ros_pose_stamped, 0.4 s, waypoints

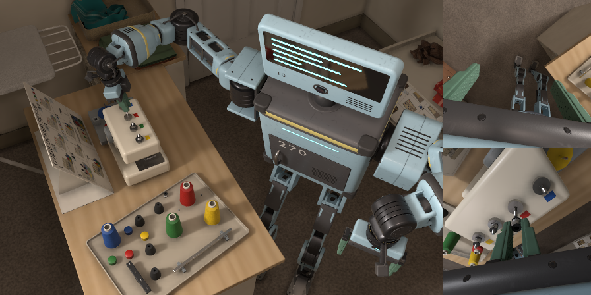R 177 -637 262, -9 19 -98, -89 -45 -1, 14. L 388 254 406, 1 -1 -100, 7 -100 1, 110. Base. Camera 961 176 1430, -54 -30 -79, -50 87 1
right_pose: {position: {x: 0.1773, y: -0.6375, z: 0.2620}, orientation: {x: -0.847, y: 0.522, z: 0.088, w: 0.058}}
right_gripper: {position: 0.0141}
left_pose: {position: {x: 0.3884, y: 0.2542, z: 0.4064}, orientation: {x: 0.999, y: 0.035, z: 0.003, w: 0.006}}
left_gripper: {position: 0.1100}
base: {forward: 0.0000, left: 0.0000, turn_left: 0.000}

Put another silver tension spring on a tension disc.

right_pose: {position: {x: 0.1776, y: -0.6381, z: 0.2523}, orientation: {x: -0.846, y: 0.522, z: 0.088, w: 0.058}}
right_gripper: {position: 0.0090}
left_pose: {position: {x: 0.3882, y: 0.2544, z: 0.4063}, orientation: {x: 0.999, y: 0.034, z: 0.003, w: 0.006}}
